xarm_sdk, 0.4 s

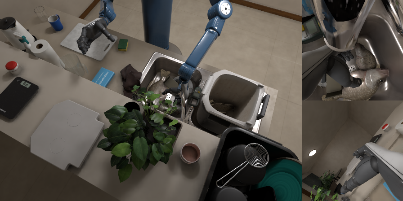R 503 -570 498, 100 8 4, 7 -99 9, 136, tips 21 -16 175, 30 148 177, 6 149 178, -18 150 173, -40 147 146. L 757 -219 74, -26 -62 -74, -50 -57 65, 95, tips 21 -8 177, 30 -124 178, 6 -125 178, -17 -126 172, -37 -124 156. Camera 1258 -504 1242, -41 12 -91, 32 95 -2
right.set_servo_cartesian([503.4, -569.6, 497.7, 65.4, -84.1, 118.9])
right.set_gripper_position(850)
right.move_thumb(21.3, -15.5, 175.3)
right.move_index(29.9, 148.4, 177.0)
right.move_middle(5.6, 149.1, 178.0)
right.move_ring(-17.8, 149.7, 172.7)
right.move_little(-39.9, 147.0, 145.9)
left.set_servo_cartesian([756.8, -219.1, 74.1, 138.7, -9.7, -33.2])
left.set_gripper_position(592)
left.move_thumb(21.3, -8.4, 176.8)
left.move_index(29.6, -124.3, 177.8)
left.move_middle(5.9, -124.9, 177.9)
left.move_ring(-17.5, -125.7, 172.5)
left.move_little(-36.8, -124.3, 155.7)

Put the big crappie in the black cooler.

right.set_servo_cartesian([503.8, -569.1, 497.8, 65.3, -84.0, 119.0])
right.move_thumb(21.2, -15.5, 175.3)
left.set_servo_cartesian([749.5, -219.7, 69.0, 136.4, -11.0, -33.0])
left.set_gripper_position(593)
left.move_thumb(21.5, -8.6, 176.8)
left.move_index(29.5, -124.6, 178.2)
left.move_middle(5.9, -124.7, 177.8)
left.move_ring(-17.5, -125.1, 172.5)
left.move_little(-44.1, -133.8, 152.7)
